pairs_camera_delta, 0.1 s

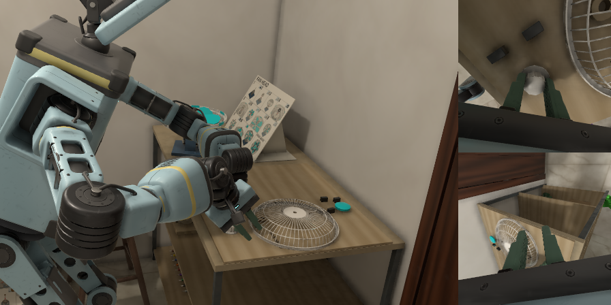R 53 182 1113, 47 66 58, -72 67 -19, 23. L 8 214 1409, -7 92 38, 88 23 -41, 29. Base. Camera 754, 7 -93 -37

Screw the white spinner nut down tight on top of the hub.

R: position x=+0 y=+0 z=+0 | L: position x=+2 y=-29 z=-8 rotation rx=+0.0 ry=-0.6 rz=-0.4 grip=-29 | base forward=+0 left=+0 turn_left=+0.0
